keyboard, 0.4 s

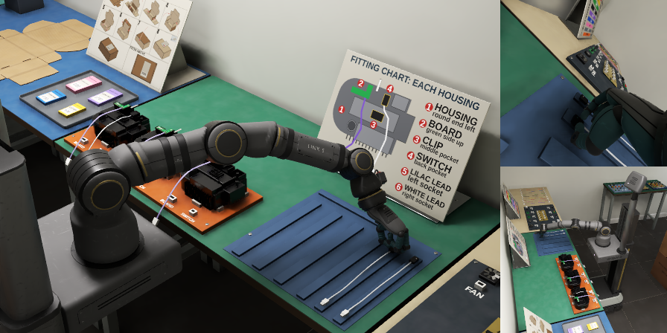R 310 1067 1284, 5 100 -5, 64 -7 -77, 3, tips 14 27 91, 15 48 92, 5 37 54. Base. Camera 1079, -1 55 84, 100 1 0

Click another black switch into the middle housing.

> a17 r65 s16 q4 x3 middle 0 1 -2
